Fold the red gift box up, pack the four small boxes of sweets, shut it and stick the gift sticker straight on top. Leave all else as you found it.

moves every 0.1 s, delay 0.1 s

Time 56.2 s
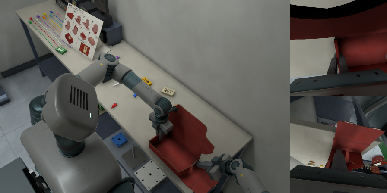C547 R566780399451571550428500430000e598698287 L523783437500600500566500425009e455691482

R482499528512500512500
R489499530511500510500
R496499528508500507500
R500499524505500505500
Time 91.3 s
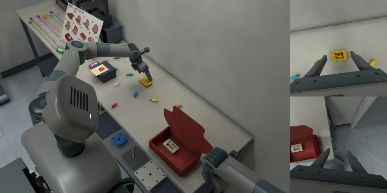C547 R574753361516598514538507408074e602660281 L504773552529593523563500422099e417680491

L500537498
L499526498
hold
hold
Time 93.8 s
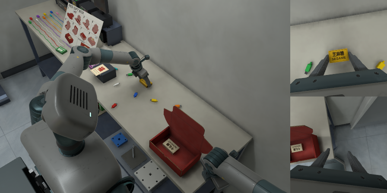C547 R574753361516598514538507408074e602659281 L504785552529593524563500423078e421687490

hold
L500485496
L501470491
L502452481
L502445468
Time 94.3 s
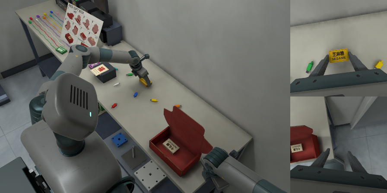C547 R574753361516598514538507408074e602659281 L504780550529593524563500423078e417682491

L503454450
L504471435
L505485424499499500500
L507491420
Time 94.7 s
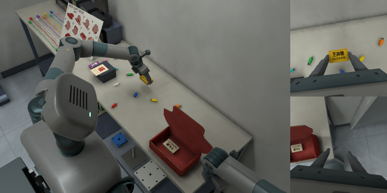C547 R574753361516598514538507408074e602659281 L505766537529592525564500423078e410674492

L507494419499499500500e499496500
L507494419e506495501
L506494419e511497501
L506495419499499500500
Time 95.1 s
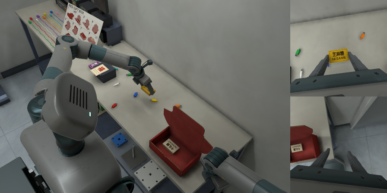C547 R574753361516598514538507408074e602659281 L508764510529592525565500424078e408672492

L507494419
L507495419
L506495420
L506494420500499501500
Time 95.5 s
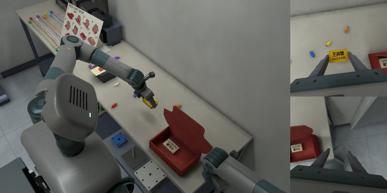C547 R574753361516598514538507408074e602659281 L510762482529592525566500424078e414673492

L506494421
L509494421500499500500e561511491
L519496426e569511486
L531497431e577510480
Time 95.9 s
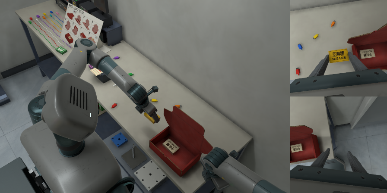C547 R574753361516598514538507408074e602659281 L514760451528593526567500425078e437678489

L545500439
L552504446
L549516461
L540528475
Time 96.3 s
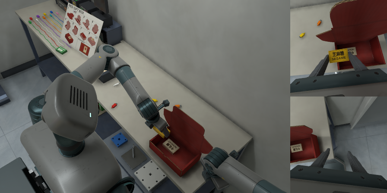C547 R574753361516598514538507408074e602659282 L527760433528593525567501425078e458681482

L526538491
L514541500
L505537504
L501529504
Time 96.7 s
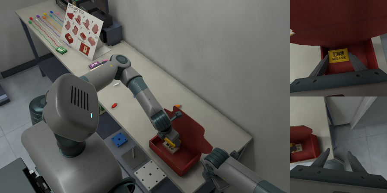C547 R574753361516598514538507408074e602659281 L538772426527593525567501425078e469689475

L500517502
L499505501500500500512
L498488499
R497500500 L494471499
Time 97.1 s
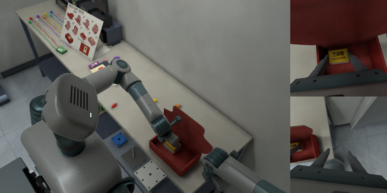C547 R574753361516598514538507408074e602659281 L539779427528593525567500425090e469693474

R491501500498498502500 L485455500498499501500
R482502499496495504500 L472448503496497503500
R472504499493491507500 L454457509493496506500
R464507498491489509500 L438473514491494509495
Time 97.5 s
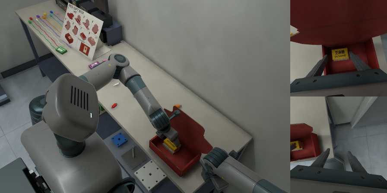C547 R572753361513598512540506408074e603659283 L535767427527593524567499426090e467686477

R462507498490489509500 L428485518489493511500
R466506498491490508500 L425490519489493511495
R477503499494493505500 L425491519488493511500e431486521
L426491517489493511495
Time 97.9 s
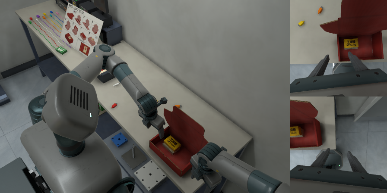C547 R560756360503600503551501414074e603660292 L513759433515598514573499431080e448680486

L433492515490493511500
L443494512491494509500
L463496508494496506500
R500500499
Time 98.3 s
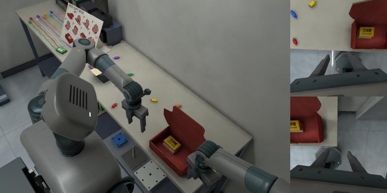C547 R557756360500600500553500415074e603660295 L490756438503600503578499437075e425676491

hold
hold
hold
L499499499
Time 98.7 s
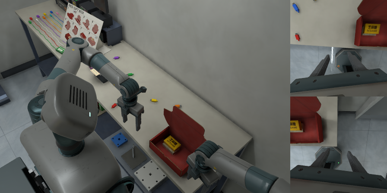C547 R558756360500600500553500415074e603660295 L486756439500600500579500439075e420675492

hold
L498499500
L498500500
hold
